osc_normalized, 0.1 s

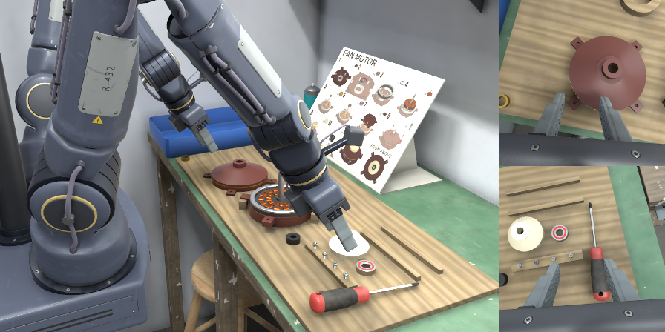R 437 -289 134, 47 -6 -88, -13 -99 0, 54. L 410 235 104, 47 4 -88, 9 -100 1, 42. Base. Camera 9 -875 568, 38 83 -41, 91 -42 0

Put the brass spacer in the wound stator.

[0.000, 0.002, 0.001, 0.000, 0.000, 0.000, 0.02, -0.049, 0.141, -0.039, 0.000, 0.005, 0.055, 0.23, 0.000, 0.000, 0.000]
